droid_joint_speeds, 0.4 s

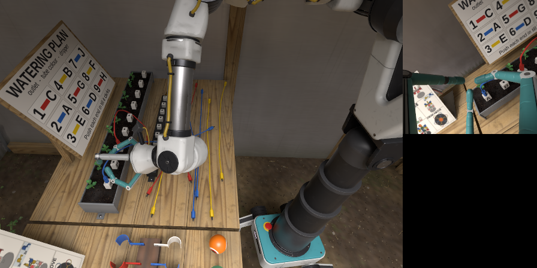R joints 96 1 -140 87 -150 75 109, 722 -79 216, 89 -25 -38, -45 -36 -82, 23, tips 0 -18 167, 16 9 167, -15 9 168. Torso joints 526. Base. Camera 473 331 786, -8 -65 -76, -99 11 1

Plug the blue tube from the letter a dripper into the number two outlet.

[0.26, 0.51, 0.10, 0.75, 0.07, -0.13, -0.53, 0.87, 0.000, 0.000, 0.000, 0.000, 0.000, 0.000, 0.000, 0.000, 0.000, 0.008, 0.000, 0.000, 0.000]
